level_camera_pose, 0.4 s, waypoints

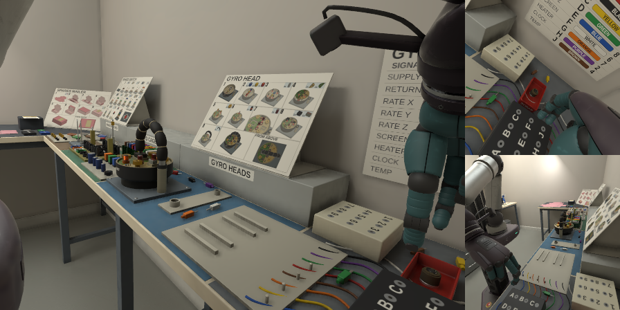R 200 108 239, 0 100 0, 73 0 68, 59, tips 15 9 124, 23 84 125, 6 84 125, -10 40 66, -21 40 59. Base. Camera 1081, 1 21 98, 100 -7 0
R550527310500600500573500568059t500500500i500500500m500500500r500500500l500500500 B500500500

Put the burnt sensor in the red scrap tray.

done
